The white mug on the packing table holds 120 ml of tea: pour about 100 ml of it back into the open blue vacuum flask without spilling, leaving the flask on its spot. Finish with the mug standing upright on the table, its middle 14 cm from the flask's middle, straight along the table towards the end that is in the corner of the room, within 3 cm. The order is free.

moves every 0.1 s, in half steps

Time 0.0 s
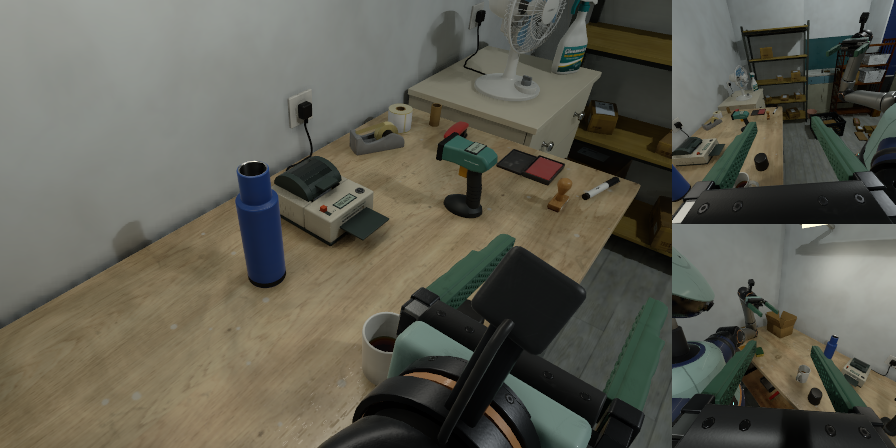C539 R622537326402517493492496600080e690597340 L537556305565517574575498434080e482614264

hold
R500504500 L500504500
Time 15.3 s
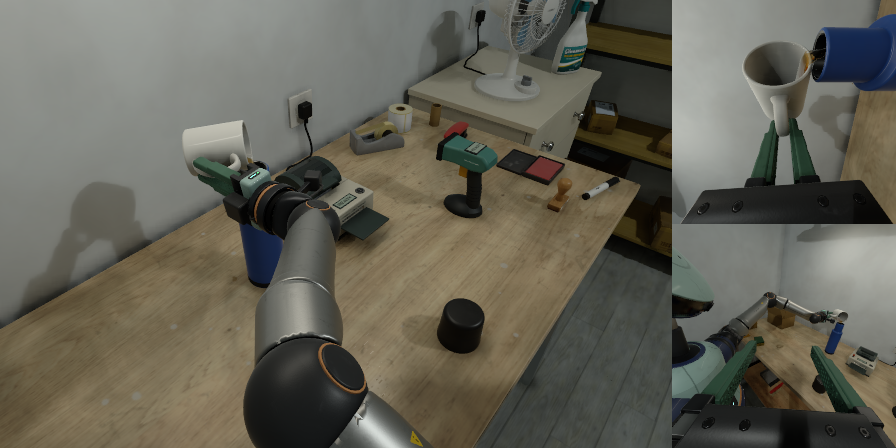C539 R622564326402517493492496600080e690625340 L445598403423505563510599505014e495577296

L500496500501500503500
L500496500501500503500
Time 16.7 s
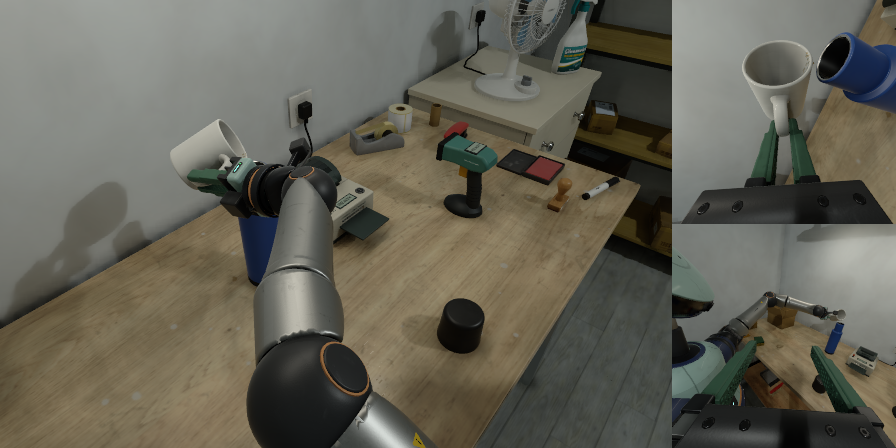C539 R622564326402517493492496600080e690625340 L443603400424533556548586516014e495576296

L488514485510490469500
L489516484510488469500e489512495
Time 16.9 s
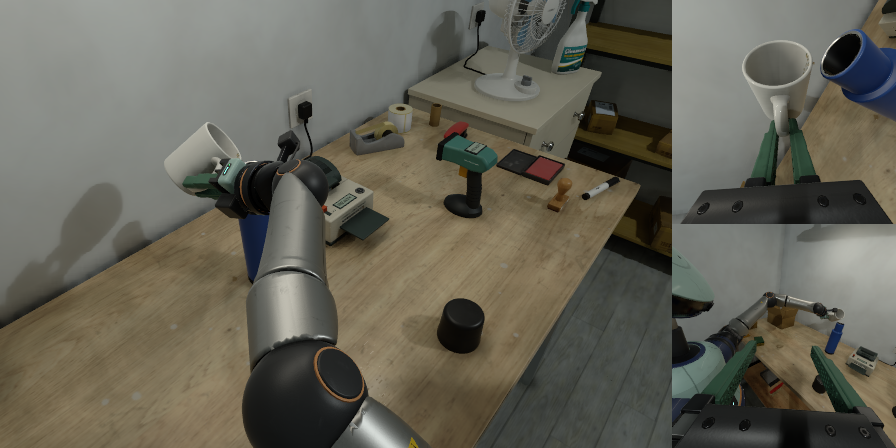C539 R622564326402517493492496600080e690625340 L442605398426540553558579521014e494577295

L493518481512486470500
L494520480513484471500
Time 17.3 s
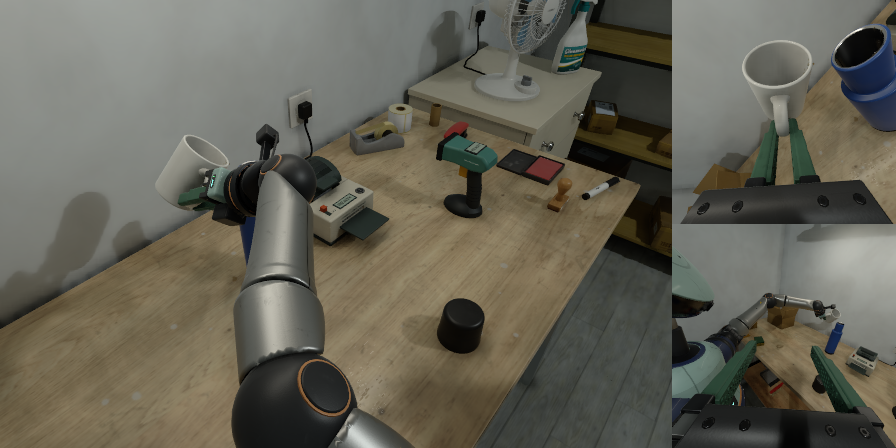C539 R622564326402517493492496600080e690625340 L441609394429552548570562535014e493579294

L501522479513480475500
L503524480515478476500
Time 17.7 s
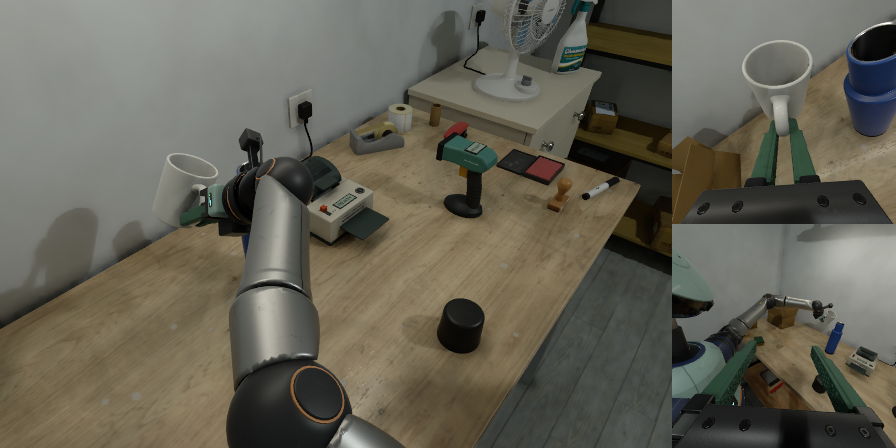C539 R622564326402517493492496600080e690625340 L442615390432560542572544553014e492580293

L508530486515476479500
L510532487517476480500
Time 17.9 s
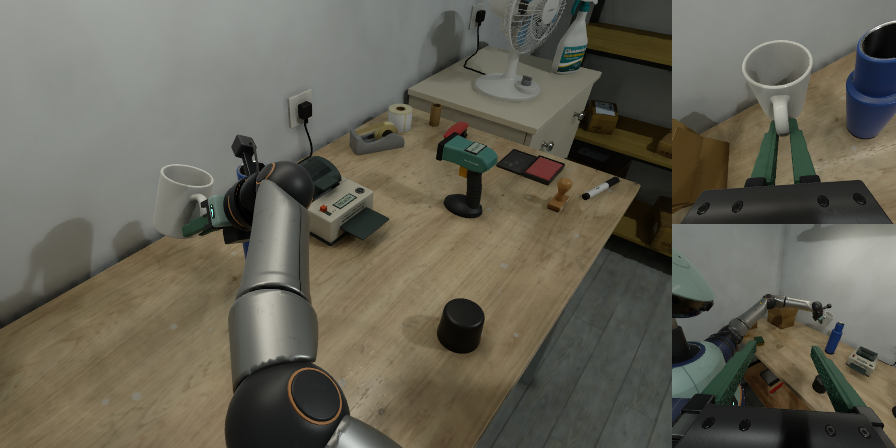C539 R622564326402517493492496600080e690625340 L443619388433563539570536562014e491581294

L511532490518476483500
L510536492518476483500
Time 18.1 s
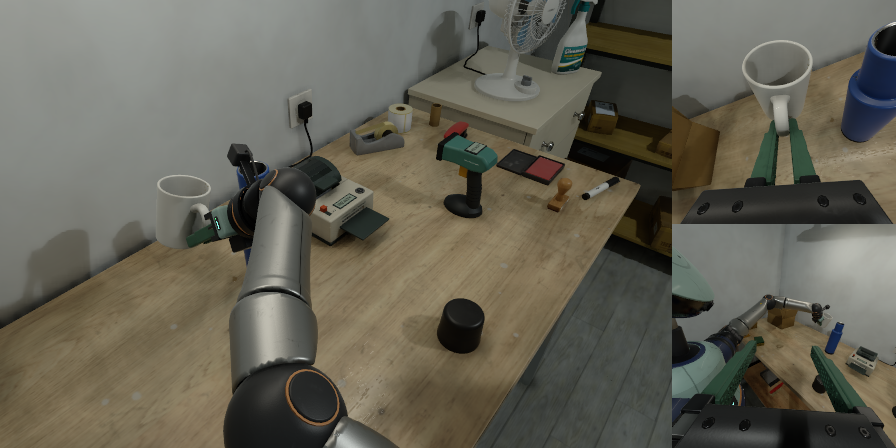C539 R622564326402517493492496600080e690625340 L444623387434565537566527570014e491581294

L512540496519476484500
L513544498521476485500
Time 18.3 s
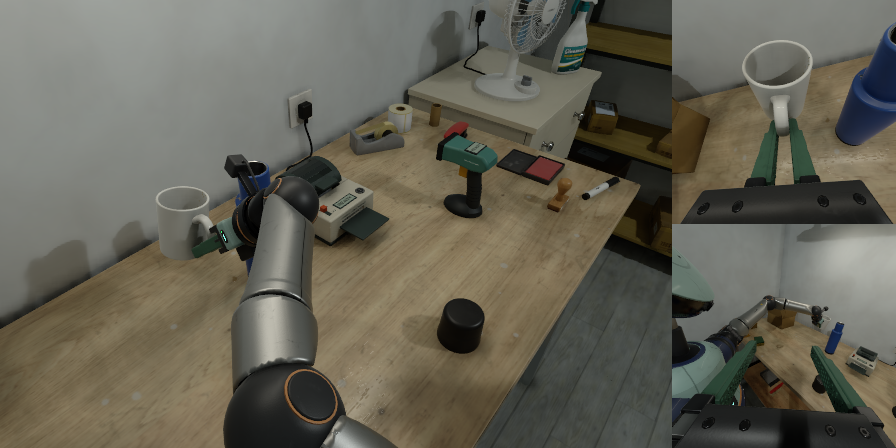C539 R622564326402517493492496600080e690625340 L446628387435567536560517578014e491582294

L512552500521476485500
L512560503520476486500e495524511
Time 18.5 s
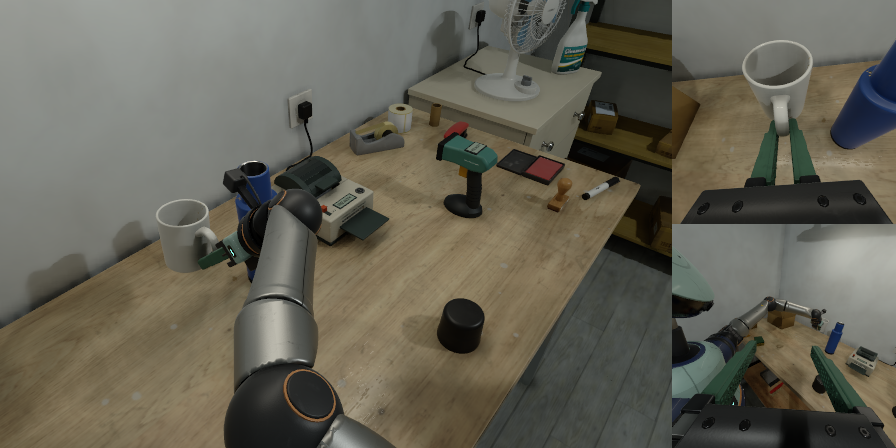C539 R622564326402517493492496600080e690625340 L447634387435568534553508584014e490584295

L512576503515478491500
L510588504510480495500
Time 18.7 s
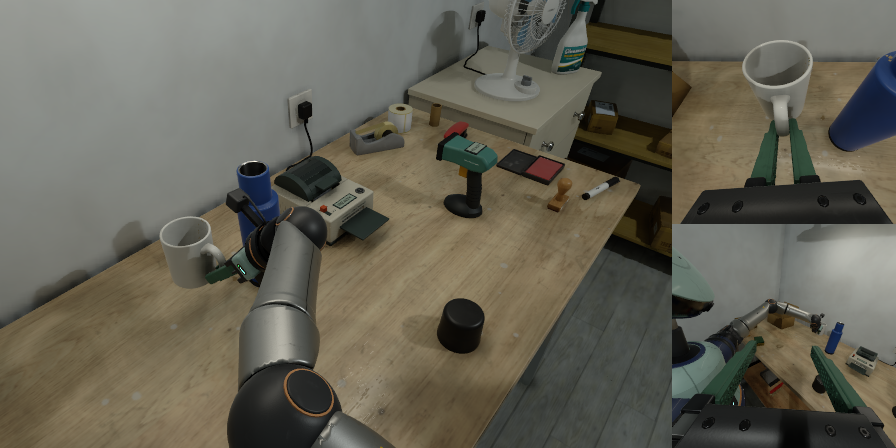C539 R622564326402517493492496600080e690625340 L448643387435569532546502589014e490587297

L506588501507488497500
L503576499e506514520
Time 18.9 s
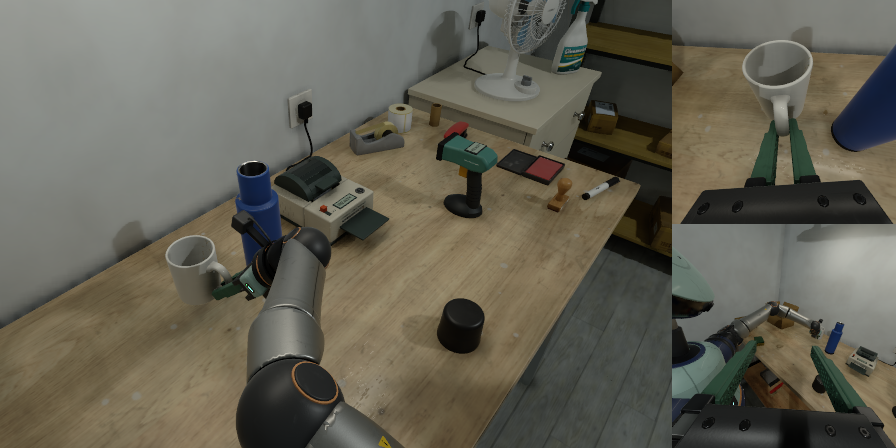C539 R622564326402517493492496600080e690625340 L448652387434569531543500590014e491590300

L502564497e505510515
L503548499
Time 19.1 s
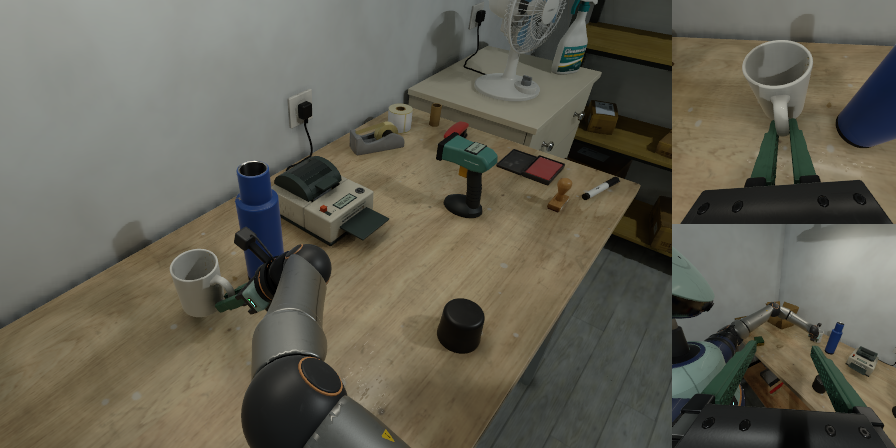C539 R622564326402517493492496600080e690625340 L448659387434569531543500590014e491591302

L500534500
L500522500
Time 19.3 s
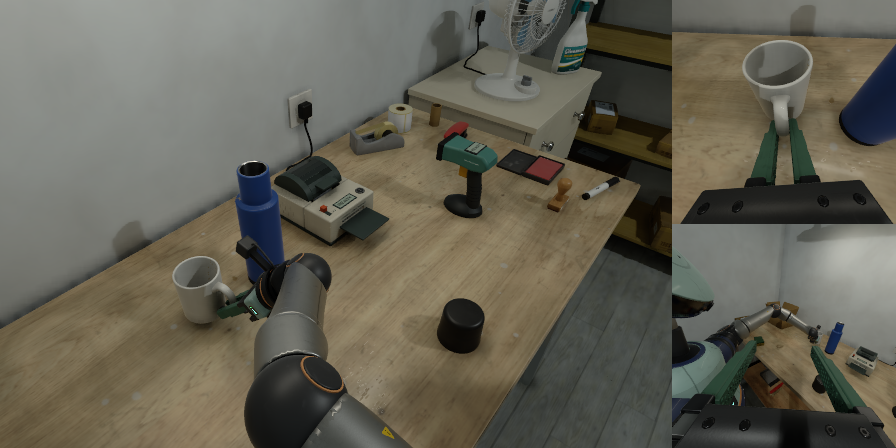C539 R622564326402517493492496600080e690625340 L448663387434569531543500590014e492593303

L500512500
L500508500
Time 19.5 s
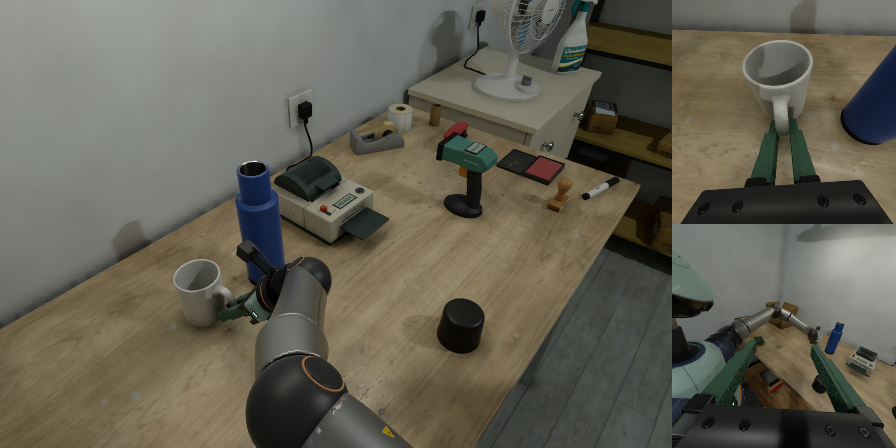C539 R622564326402517493492496600080e690625340 L448664387434569531543500590014e492593303

hold
hold
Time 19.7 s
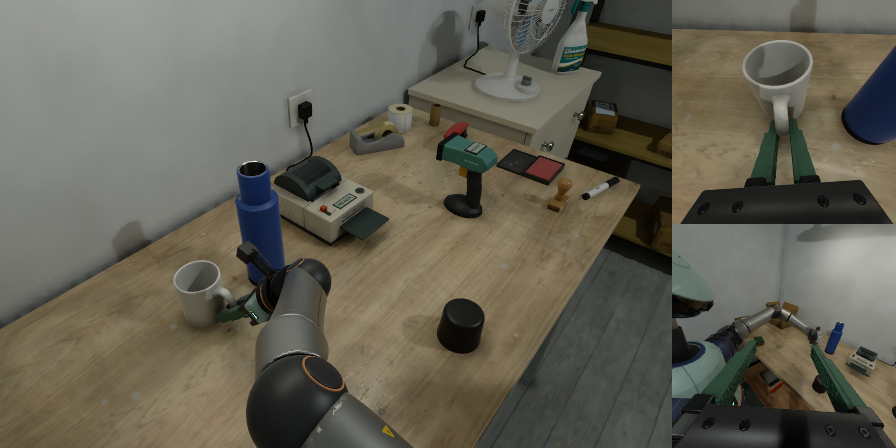C539 R622564326402517493492496600080e690625340 L448664387434569531543500590014e492594303

hold
L502498501500500500522
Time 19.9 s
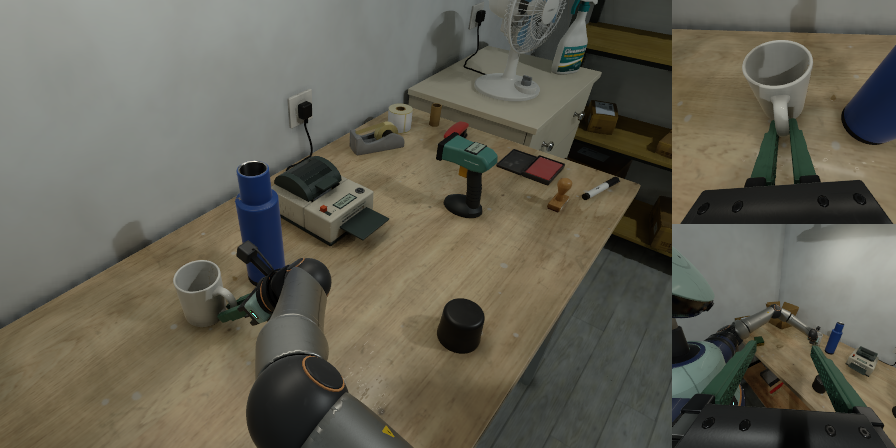C539 R622564326402517493492496600080e690625340 L448664387434569531543500590014e492594303

hold
hold
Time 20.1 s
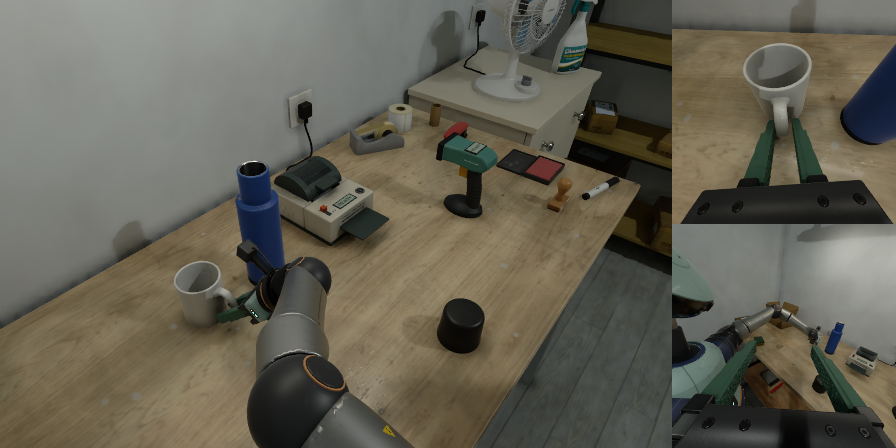C539 R622564326402517493492496600080e690625340 L448664387434569531543500590027e492593304

hold
hold
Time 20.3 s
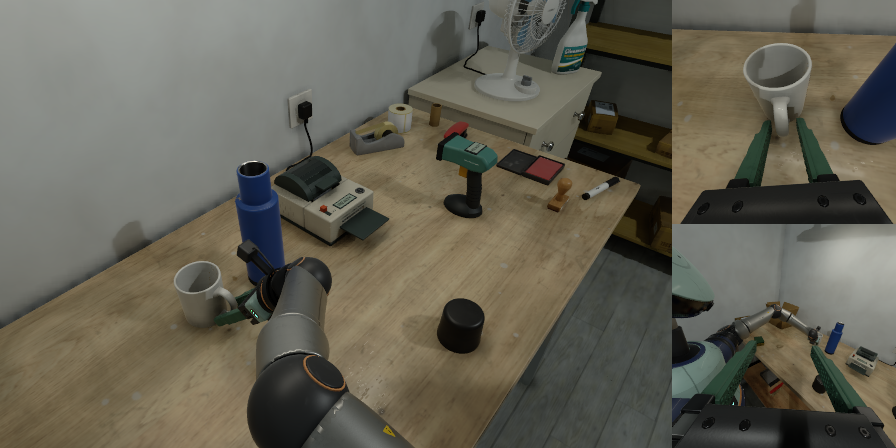C539 R622564326402517493492496600080e690625340 L448664387434569531543500590036e492593304

hold
L505494496500500500520
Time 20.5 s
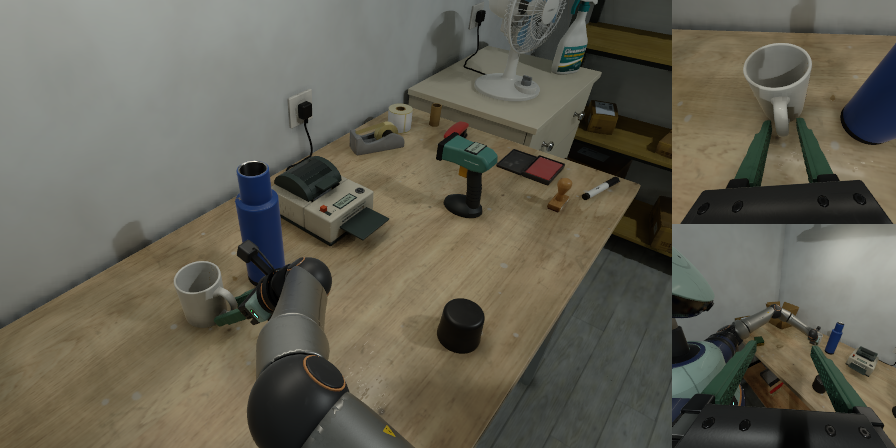C539 R622564326402517493492496600080e690625340 L449664387434569531543500590040e492593304

L515482491
L527464486500500500535
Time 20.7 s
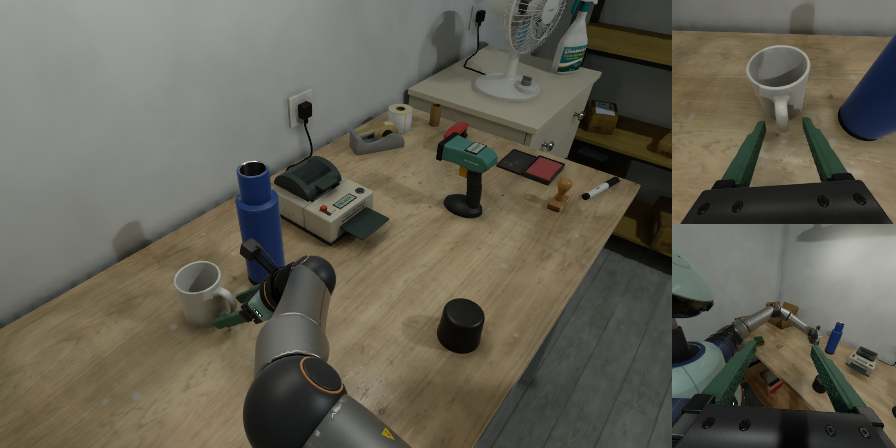C539 R622564326402517493492496600080e690625340 L451661386434569531543500590058e491592302

L535448481
L539434479500498500500
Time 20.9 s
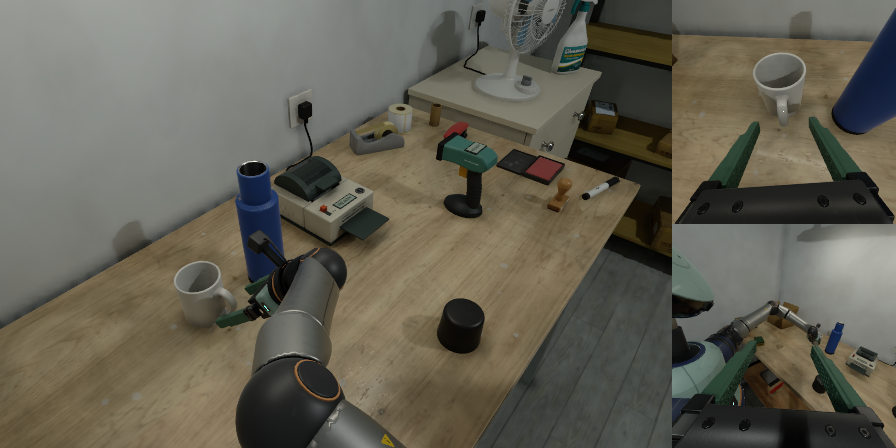C539 R622564326402517493492496600080e690625340 L455655384434569531543500590076e491589300

L538422481
L533416485
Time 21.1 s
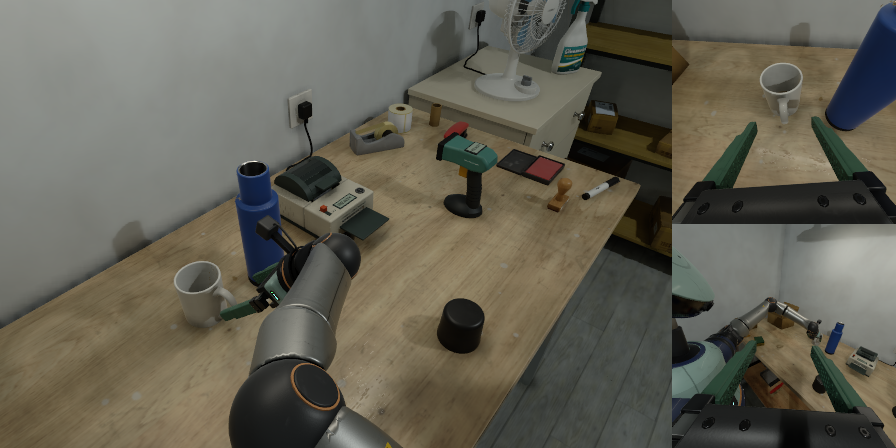C539 R622564326402517493492496600080e690625340 L459646382434569531543500590080e491585296

L526414485
L521420489
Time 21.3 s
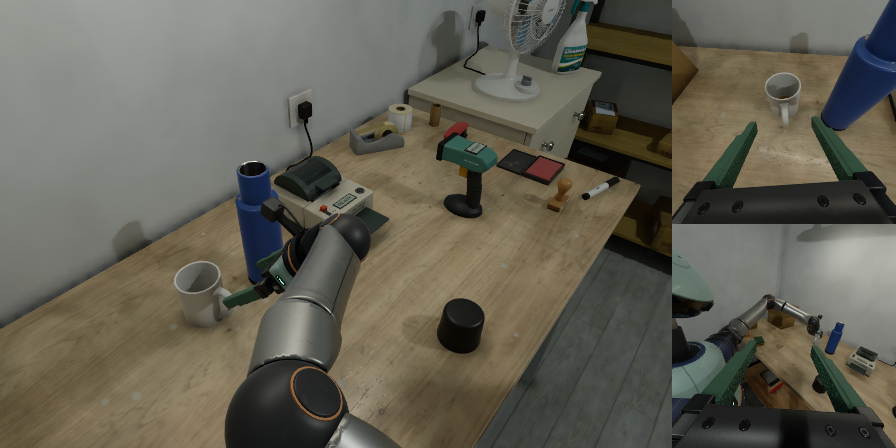C539 R622564326402517493492496600080e690625340 L462637380434569531543500590080e491581294

L514434492
L509458496e501492494
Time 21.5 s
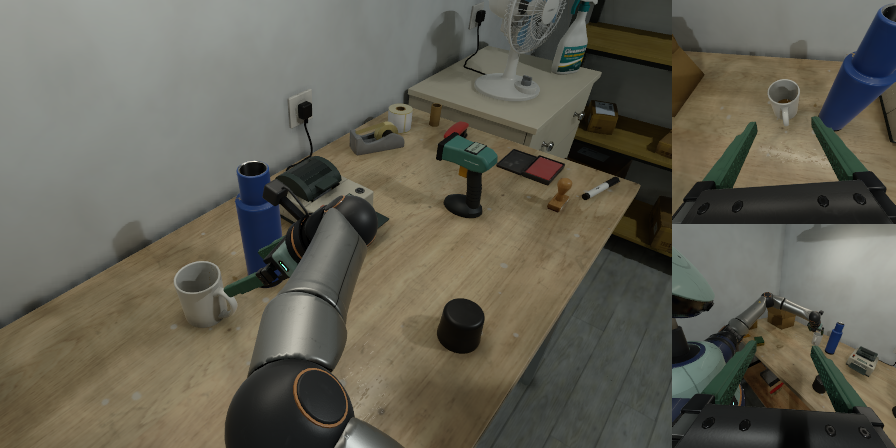C539 R622564326402517493492496600080e690625340 L463630380434569531543500590080e492578292

L503482499
hold
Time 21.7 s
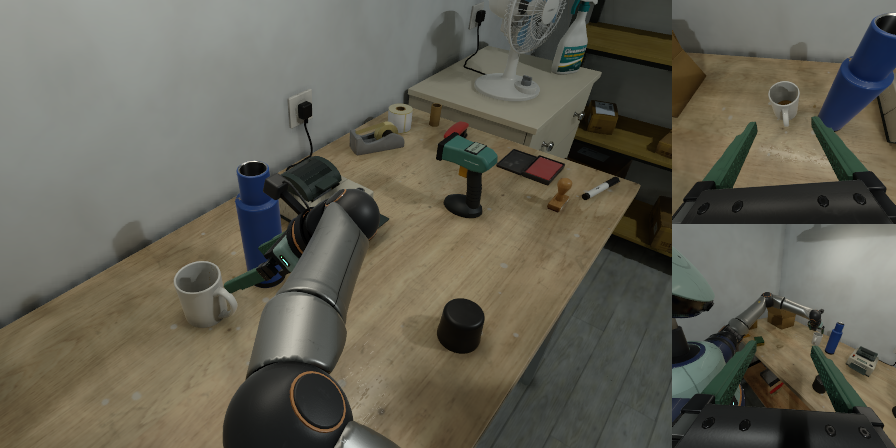C539 R622564326402517493492496600080e690625340 L463629380435569531543500590080e492578291

hold
hold
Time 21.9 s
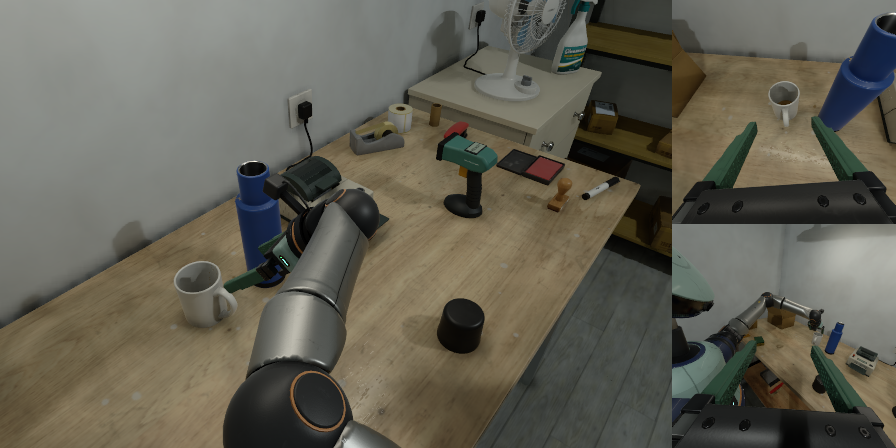C539 R622564326402517493492496600080e690625340 L463629380434569531543500590080e492578292

hold
hold
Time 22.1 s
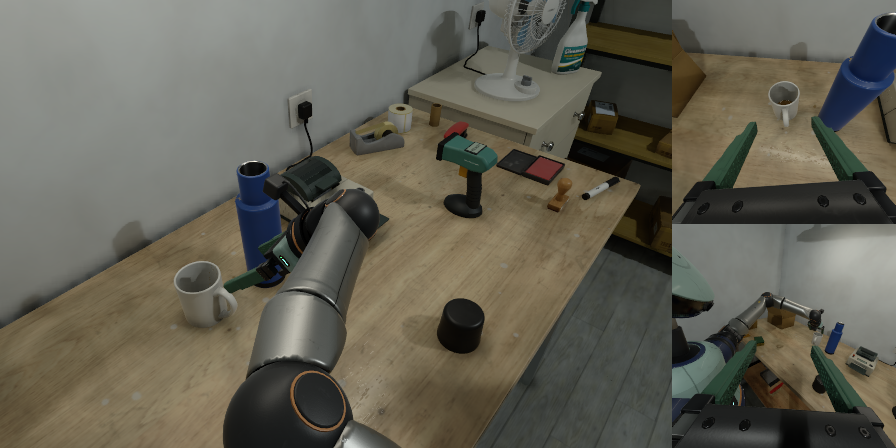C539 R622564326402517493492496600080e690625340 L463629380434569531543500590080e492578292

L500502500
hold
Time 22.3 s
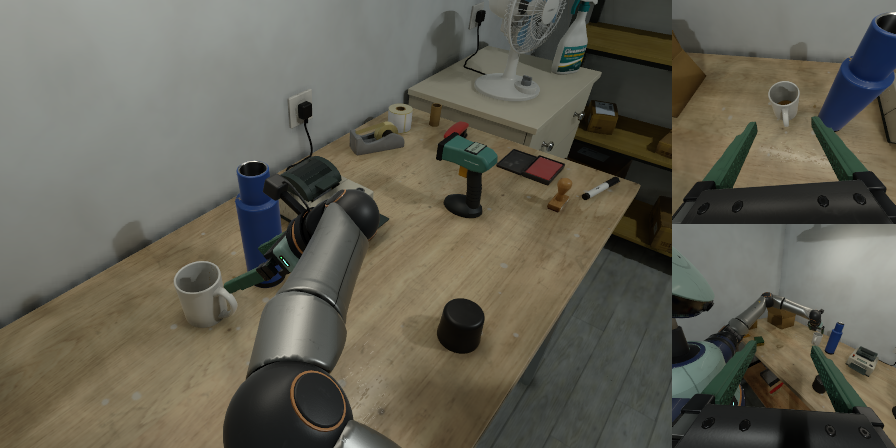C539 R622564326402517493492496600080e690625340 L463629380434569531543500590080e492578292

hold
hold
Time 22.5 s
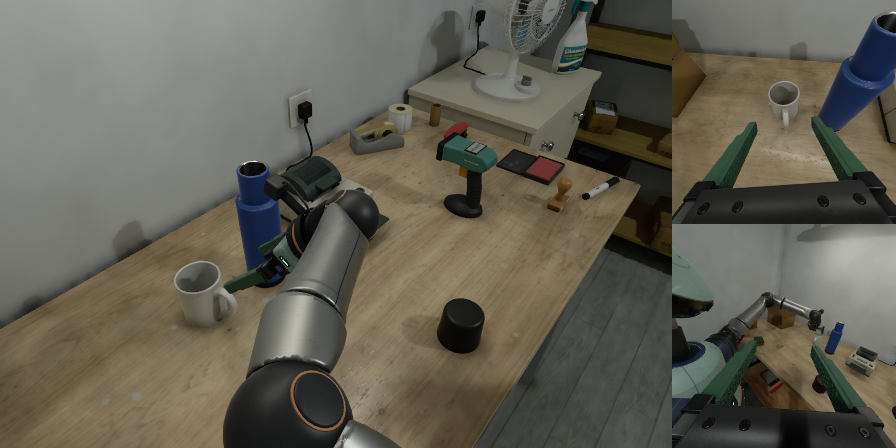C539 R622564326402517493492496600080e690625340 L463629380434569531543500590080e492578292

hold
hold
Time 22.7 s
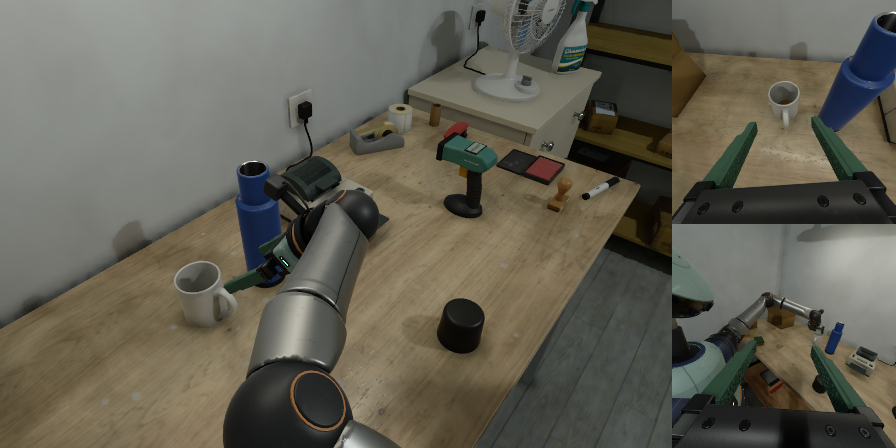C539 R622564326402517493492496600080e690625340 L463629380434569531543500590080e492578292

hold
hold
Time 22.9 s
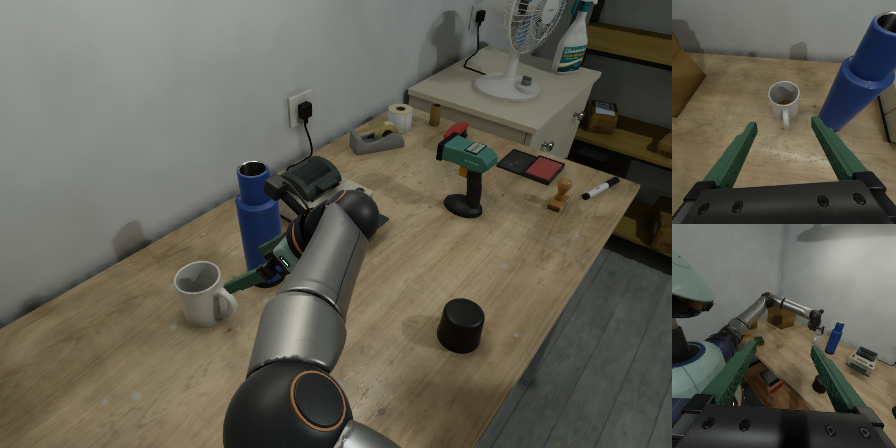C539 R622564326402517493492496600080e690625340 L463630380434569531543500590080e492578292

hold
hold
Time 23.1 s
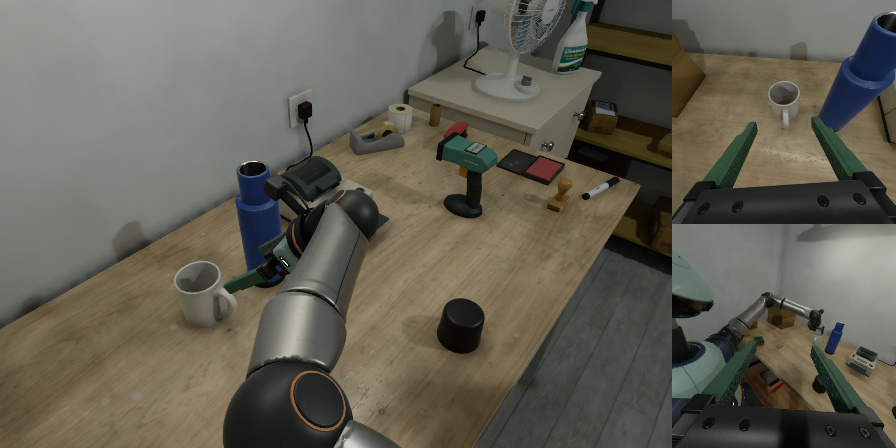C539 R622564326402517493492496600080e690625340 L463629380434569531543500590080e492578292

hold
hold
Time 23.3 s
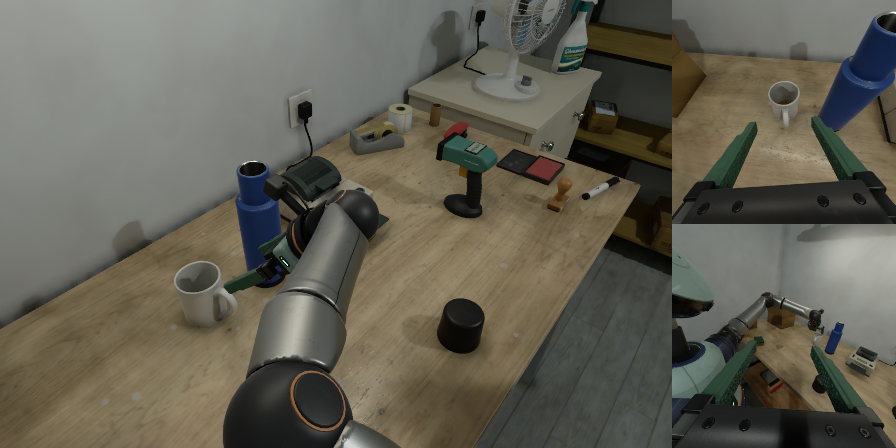C539 R622564326402517493492496600080e690625340 L463629380434569531543500590080e492578292

hold
hold
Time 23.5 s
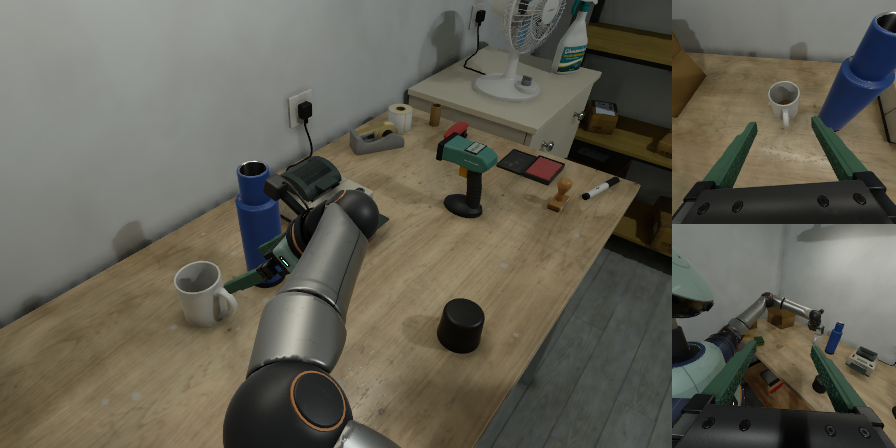C539 R622564326402517493492496600080e690625340 L463629380434569531543500590080e492578292

hold
hold
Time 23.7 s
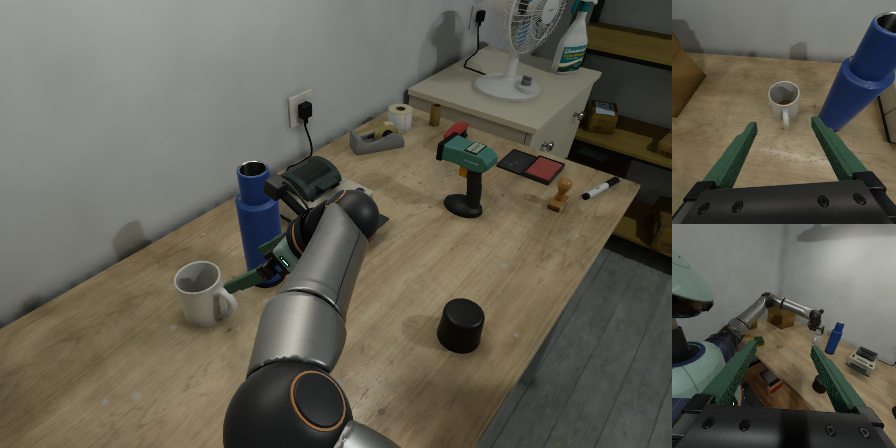C539 R622564326402517493492496600080e690625340 L463629380434569531543500590080e492578292

done
